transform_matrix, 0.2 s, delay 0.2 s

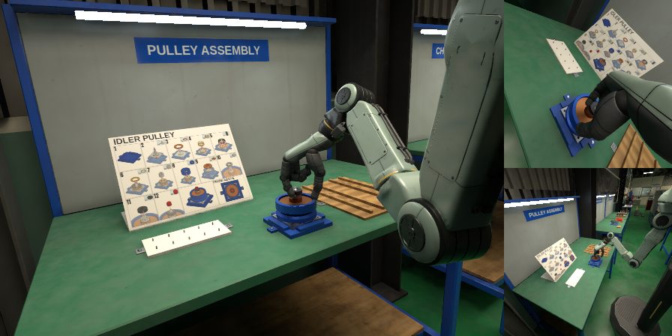R 512 128 97, 1 2 -100, 59 81 3, 28, tips 20 21 149, 22 85 149, 8 52 89, -13 49 80. Base. Camera -225 327 352, 97 -9 -23, -11 -99 -7
matrix: -0.806 0.591 0.014 0.512 0.592 0.806 0.022 0.128 0.001 0.026 -1.000 0.097; gripper: 0.028; thumb: 0.020 0.021 0.149; index: 0.022 0.085 0.149; middle: 0.008 0.052 0.089; ring: -0.013 0.049 0.080
base: 0.000 0.000 0.000

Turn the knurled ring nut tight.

matrix: -0.802 0.598 0.015 0.541 0.598 0.801 0.020 0.121 0.000 0.025 -1.000 0.096; gripper: 0.036; index: 0.018 0.097 0.150
base: 0.000 0.000 -0.001
